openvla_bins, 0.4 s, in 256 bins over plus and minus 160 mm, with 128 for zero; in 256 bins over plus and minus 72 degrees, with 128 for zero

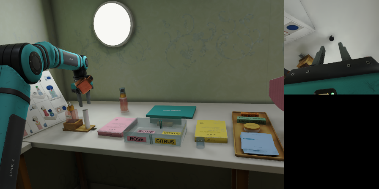R -319 48 1262, 9 96 25, 65 -24 72, 42. Camera 1168, -9 -96 -25

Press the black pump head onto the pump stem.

130 144 133 128 128 128 97
